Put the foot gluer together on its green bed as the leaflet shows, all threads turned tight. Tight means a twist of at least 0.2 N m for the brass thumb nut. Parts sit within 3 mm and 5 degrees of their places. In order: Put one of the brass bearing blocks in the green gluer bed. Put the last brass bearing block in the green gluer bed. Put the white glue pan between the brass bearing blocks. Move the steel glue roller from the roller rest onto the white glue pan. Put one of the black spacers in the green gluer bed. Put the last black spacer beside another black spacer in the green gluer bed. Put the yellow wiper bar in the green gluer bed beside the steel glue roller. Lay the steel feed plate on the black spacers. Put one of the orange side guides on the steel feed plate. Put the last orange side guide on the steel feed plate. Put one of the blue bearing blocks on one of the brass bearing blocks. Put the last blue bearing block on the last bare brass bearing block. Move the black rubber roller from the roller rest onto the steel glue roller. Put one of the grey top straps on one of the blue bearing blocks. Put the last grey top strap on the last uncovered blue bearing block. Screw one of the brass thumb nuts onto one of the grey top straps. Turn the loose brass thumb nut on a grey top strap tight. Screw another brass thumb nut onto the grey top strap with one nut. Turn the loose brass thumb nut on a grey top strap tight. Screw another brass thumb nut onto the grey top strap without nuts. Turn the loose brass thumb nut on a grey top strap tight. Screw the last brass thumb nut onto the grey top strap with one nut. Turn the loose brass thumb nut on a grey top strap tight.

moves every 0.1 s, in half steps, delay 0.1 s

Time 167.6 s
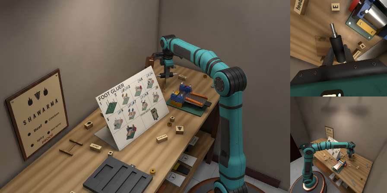C535 R540747655500600500529500404031

R588472405500422498500
R572480391500424498500
R554492386500434498500
R537506392498446498500
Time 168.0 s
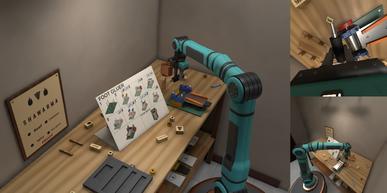C535 R555743638500600501570501429031

R522524416498460500500
R510536445498472500500
R504538472
R502532488500494500500
